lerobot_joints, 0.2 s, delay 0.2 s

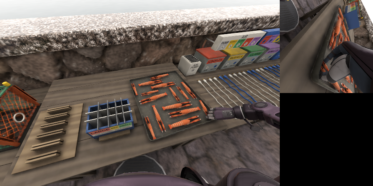R joints 70 91 -100 85 145 -57 -138, 365 -429 4, 42 3 -91, -7 100 0, 16, tips 12 19 105, 12 59 106, 5 37 63, -9 33 55, -18 33 50. Torso joints 636. Base. Head -1 50. Camera 127 -5 521, 64 -1 -77, -3 -100 0
{"j1.pos": 69.8, "j2.pos": 91.1, "j3.pos": -100.3, "j4.pos": 84.9, "j5.pos": 145.0, "j6.pos": -56.6, "j7.pos": -138.1, "grip.pos": 20, "thumb_x.pos": 12.1, "thumb_y.pos": 19.3, "thumb_z.pos": 104.6, "index_x.pos": 12.3, "index_y.pos": 59.4, "index_z.pos": 105.6, "middle_x.pos": 4.7, "middle_y.pos": 36.7, "middle_z.pos": 62.5, "ring_x.pos": -8.7, "ring_y.pos": 33.4, "ring_z.pos": 55.2, "little_x.pos": -18.1, "little_y.pos": 33.1, "little_z.pos": 50.2, "t1.pos": 636.1, "forward.pos": 0.0, "left.pos": 0.0, "turn_left.pos": 0.0, "pan.pos": -1.5, "tilt.pos": 50.0}

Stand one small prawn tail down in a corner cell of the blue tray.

{"j1.pos": 69.7, "j2.pos": 91.0, "j3.pos": -100.4, "j4.pos": 84.8, "j5.pos": 145.0, "j6.pos": -56.6, "j7.pos": -138.3, "grip.pos": 0, "thumb_x.pos": 12.6, "thumb_y.pos": 27.1, "thumb_z.pos": 104.6, "index_x.pos": 13.2, "index_y.pos": 50.5, "index_z.pos": 105.9, "middle_x.pos": 4.6, "middle_y.pos": 36.6, "middle_z.pos": 62.5, "ring_x.pos": -8.8, "ring_y.pos": 34.1, "ring_z.pos": 54.3, "little_x.pos": -17.3, "little_y.pos": 33.3, "little_z.pos": 50.5, "t1.pos": 635.9, "forward.pos": -0.2, "left.pos": 0.1, "turn_left.pos": 0.0, "pan.pos": -1.5, "tilt.pos": 50.0}
